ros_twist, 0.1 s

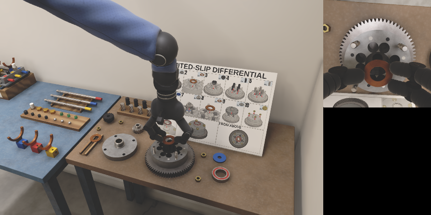R 562 -738 892, 1 0 -100, 57 82 0, 35, tips 0 -30 159, 15 28 160, -15 27 160. Base. Camera -131 -587 1524, 81 -15 -57, -22 -97 -6

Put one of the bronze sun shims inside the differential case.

twist: {linear: {x: -0.003, y: 0.004, z: -0.091}, angular: {x: 0.00, y: 0.00, z: 0.00}}
gripper: {position: 0.020}
thumb: {thumb_x: 0.000, thumb_y: 0.000, thumb_z: 0.000}
index: {index_x: 0.000, index_y: 0.000, index_z: 0.000}
middle: {middle_x: 0.000, middle_y: 0.000, middle_z: 0.000}
cmd_vel: {linear: {x: 0.000, y: 0.000}, angular: {z: 0.00}}
